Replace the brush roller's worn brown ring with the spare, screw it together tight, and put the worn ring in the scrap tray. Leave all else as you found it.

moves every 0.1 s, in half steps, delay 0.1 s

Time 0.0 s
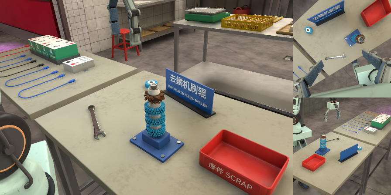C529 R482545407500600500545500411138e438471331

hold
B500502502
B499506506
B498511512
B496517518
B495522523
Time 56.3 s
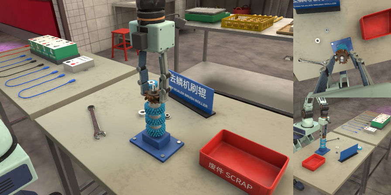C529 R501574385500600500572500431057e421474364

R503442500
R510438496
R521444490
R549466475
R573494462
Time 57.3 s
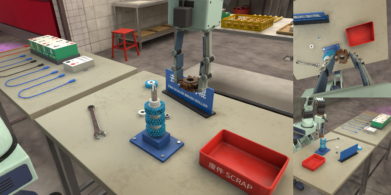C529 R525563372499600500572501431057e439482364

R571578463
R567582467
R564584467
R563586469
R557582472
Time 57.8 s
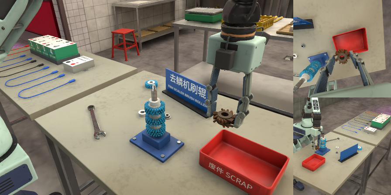C529 R545583363499600500572501431057e459497362

R545562479
R531540485
R515520493
hold
hold
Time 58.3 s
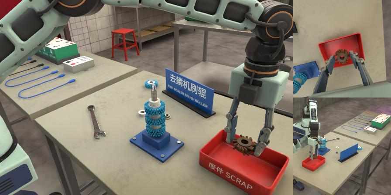C529 R555598357499600500572501431057e469510360

hold
R500520500
R500540500
R500560500
R500566500
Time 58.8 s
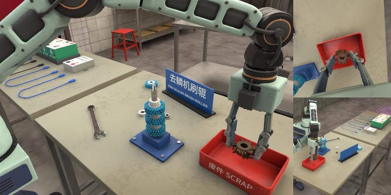C529 R555602357500600500572500431057e470511360

R500556500
R500538500
R500516500
R500504500499500499513
hold
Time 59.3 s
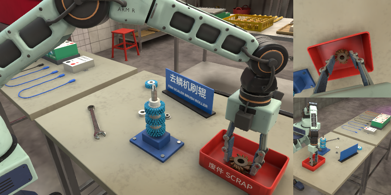C529 R555613357500600500572500431057e472515360

hold
hold
hold
hold
R500480500
R500458500501498501500
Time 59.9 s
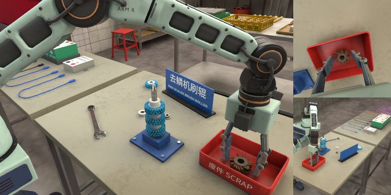C529 R555614357500600499572500431070e472514360

R500430500501496499500
R499410501500492500500
R496396504500488500500
R497392506500488500504
R497390509500488500500
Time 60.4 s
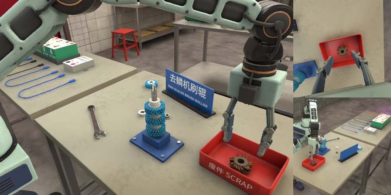C529 R555594358500600500576500435070e468508359

R495392514500486503500
R487400531500486503500
R477412553500484500500
R465440580500484500500
R457468594500484500500
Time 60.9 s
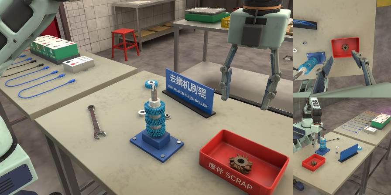C529 R551565367501600500585499447074e462500363

R454490600499486501500
R454496603501488501500
R454500606501488501500
R453500601500488500500
R453500601500486500500
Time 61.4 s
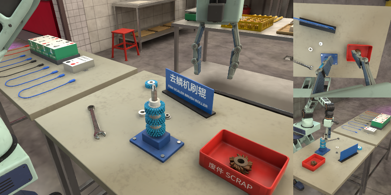C529 R539562392500600500590500457074e454494371

R454500600501486501500
R454502603501488501500
R454500603500488500500
R454498603500486500500
R456500601501486501500
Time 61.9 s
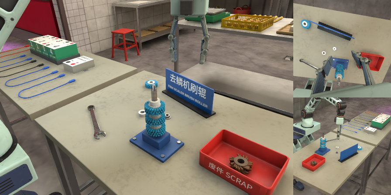C529 R525562422501600500595499469074e447492383

R454502603501488501500
R453500604500488500500
R456500601500488500500
R454500603501486501500
R454502603501486501500
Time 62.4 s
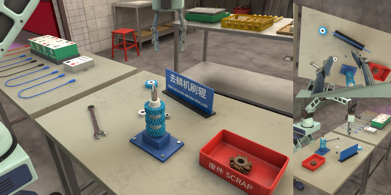C529 R514562447500600500598500480074e445496393

R454502600500488500500
R454514600500486500500
R458530596501484499500
R466558579503484500500
R474582556501486501500
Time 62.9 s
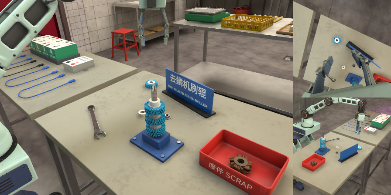C529 R501567476500600500600500494074e444510410

R485602533501486501500
R493608519501486499500
R496608507501486499500
R497602506500488500500
R500580503500492500500
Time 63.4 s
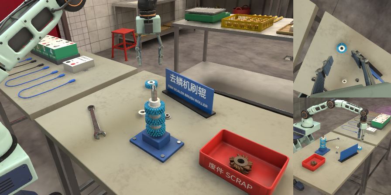C529 R497594483500600499600500507074e445515414

R500554503503494500500
R499526501
hold
R500498500500500500500
R500498500
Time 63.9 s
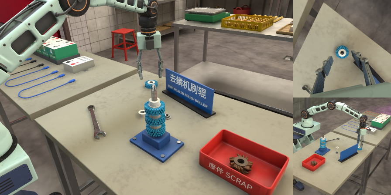C529 R497605483500600500599500511074e446517414

hold
R500502500
R500512503
R502524504
R502532504
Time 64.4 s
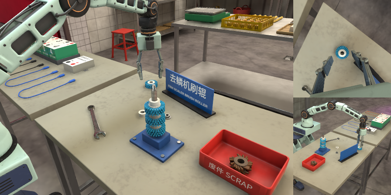C529 R497606484500600500599500511074e446517414

R500534503
R499532501
R500528500
R500516500
hold
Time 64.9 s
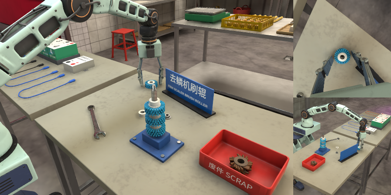C529 R497615484500600500599500511074e447521416

hold
R500498500500500500472
hold
R500500500
hold
hold
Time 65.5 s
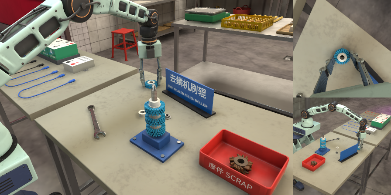C529 R497614484500600500599500511056e447521416

hold
hold
hold
R500482500
R494462497
R473442488
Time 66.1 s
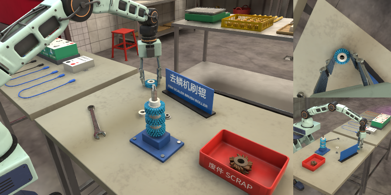C529 R497612484500600500599500511056e447521416

R450434474500502500500
R445426456500506500500
R455428437499512501500
R474434423499518501500
R492438412499522501500
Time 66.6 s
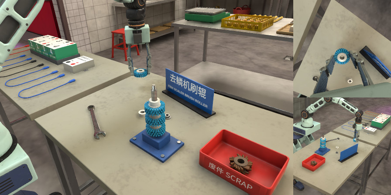C529 R486594473501600501600499505056e437500406

R506442407497524503500
R515444403497526503500
R516444402499526501500
R518446403497526500500
R516446405497526500500
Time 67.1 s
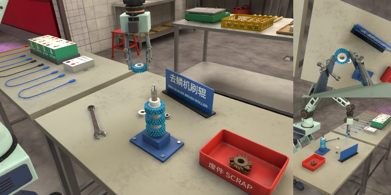C529 R489577445500600501598500479056e428482386

R515448406499526501500
R516448405499526501500
R518450403497526500500
R519458402497526500500
R519464399500528500500
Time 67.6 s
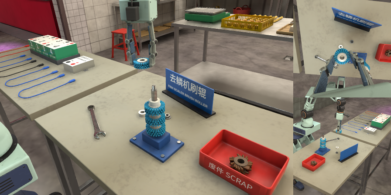C529 R493564422500600500591500459056e422476375

R522474396500528500500
R522482396499526501500
R522492399499526501500
R522498402497524500500
R518502423499518499500
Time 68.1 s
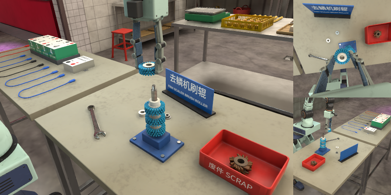C529 R499559394500600501578501437056e417473365

R513502449499512499500
R507502476
R501500493
hold
hold
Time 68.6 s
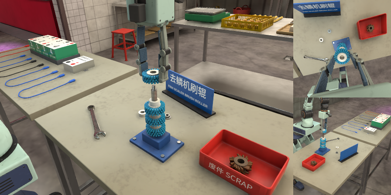C529 R501560385500600500573500431056e417473363

R500512500
R500524500
R500530500
R500530500
R500528500500502500500
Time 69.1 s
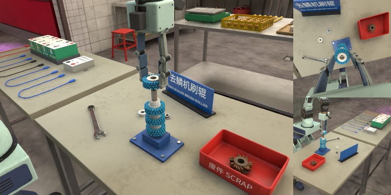C529 R501565385500600500573500432056e418473364

R500530500
R500530500
R500530500
R500528500
R500524500
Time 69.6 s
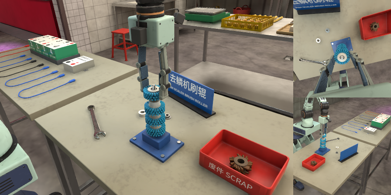C529 R501573385500600500572500431056e420474364

hold
R500504500500500500515
hold
hold
hold
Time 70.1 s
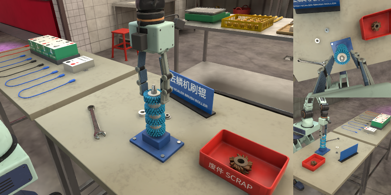C529 R501575385500600500572500431071e421474365

hold
hold
R500480500
R500458500
R499432501
R497418509
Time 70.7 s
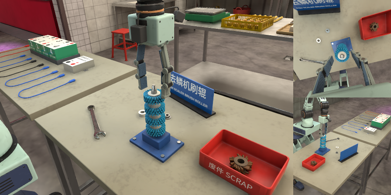C529 R501567385500600500572500431071e419473364

R491434533
R486462558500500500474
R478500581
R475528590
R476558585
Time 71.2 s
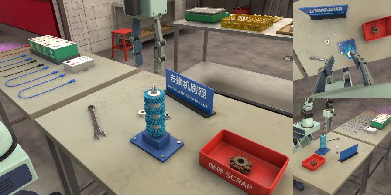C529 R497559398501600500572499431060e416473365

R479578571
R483592556
R487598546
R488600541e526520539
R487600540e528522543
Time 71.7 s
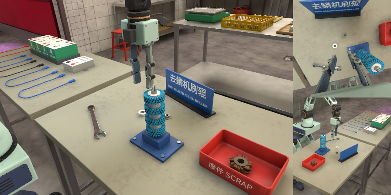C529 R492582415500600499572499431045e422476373

R488598538
R489592537
R491572530
R493546519
R497522509
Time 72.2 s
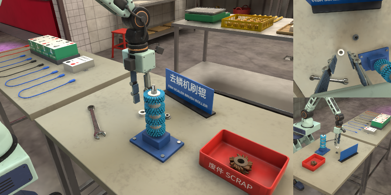C529 R489606425500600499572500431045e431483385

hold
hold
hold
hold
R500516500
R501532501
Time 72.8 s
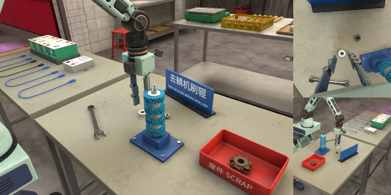C529 R489607425500600500572500431045e431484386

R500540500
R500534500
R499520499
R500508500
hold
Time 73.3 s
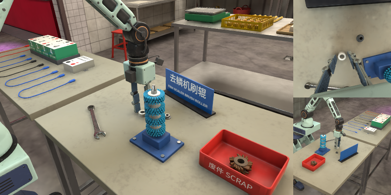C529 R489615425500600500572500431045e434487388

R499500501500498500473
hold
R500500500
hold
hold
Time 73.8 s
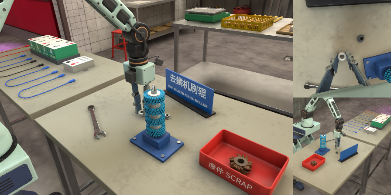C529 R489615425500600500573500431029e434487388

hold
hold
hold
R500482500
R500458497
R503430489
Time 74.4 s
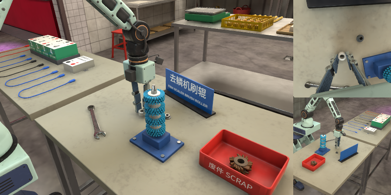C529 R489612425500600500573500431029e434486388

R507410479
R509398470
R511398463
R513400460
R512400459
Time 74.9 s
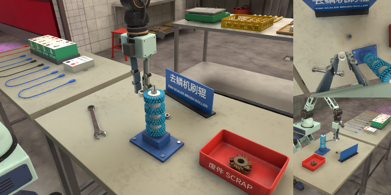C529 R492584417501600500573500431029e423477376

R513400457
R515402453
R519416440
R522432425
R526462412
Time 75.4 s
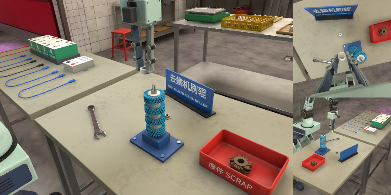C529 R496560402500600500573500431029e417473367

R526488409
R521504426499502501500
R513508449
R506508473
hold
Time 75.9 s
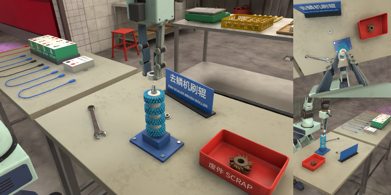C529 R501560385500600500572500431029e417473364

hold
hold
R501512501
R501526501
R500532500
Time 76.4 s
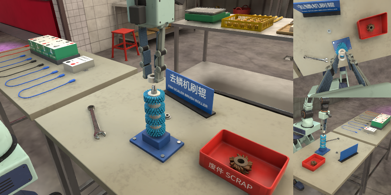C529 R501562385500600500572500431029e418473364

R499532499
R500530500
R500528500
R500516500
R500506500501500499512
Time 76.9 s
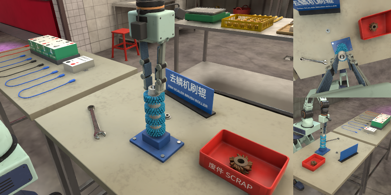C529 R501570385500600500572500431029e419474365

hold
hold
hold
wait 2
R500480500
R500460503
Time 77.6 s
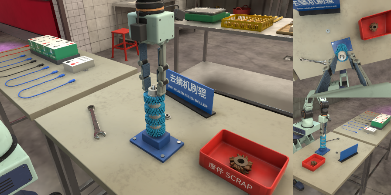C529 R501570385500600500572500431041e419473364

R503444511
R508446524
R517476549
R524516570499500501489
R526552580
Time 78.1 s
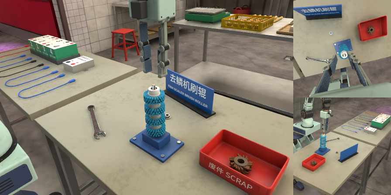C529 R503559392500600500572500431041e422475368

R523574574
R518588562
R515598551
R514604544
R512604539
